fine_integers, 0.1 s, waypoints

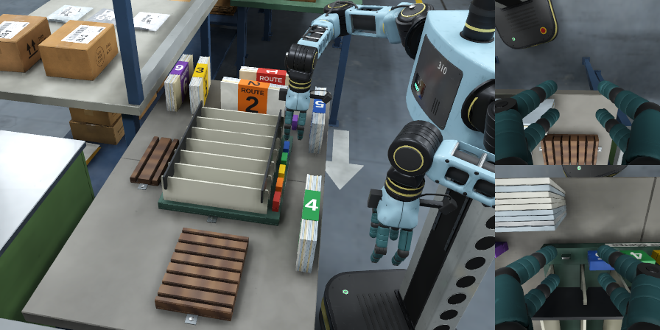R 378 -203 70, 1 1 -100, 26 97 1, 43, tips 19 -29 131, 19 29 131, -19 32 133, -19 -29 131. L 311 343 181, 0 0 -100, 25 97 0, 43, tips 19 30 131, 19 -30 131, -19 -29 131, -19 30 132. Base. Camera 625 882 811, -8 -78 -62, -100 8 2
37761,-20328,6982,4054,31101,102,4258,1858,-2947,13109,1857,2931,13131,-1857,3244,13313,-1857,-2930,13104,31076,34269,18101,-3996,-31142,16,4302,1852,2952,13129,1857,-2970,13092,-1857,-2938,13128,-1857,2992,13153,0,0,0

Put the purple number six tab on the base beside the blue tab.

34844,-28625,10070,4053,31102,11,4842,1857,-3247,13110,1857,3230,13131,-1857,3243,13113,-1857,-3230,13104,30913,34344,18135,-4175,-31121,-19,4347,1853,2967,13129,1857,-3030,13092,-1857,-2944,13134,-1857,3000,13147,10,-42,2
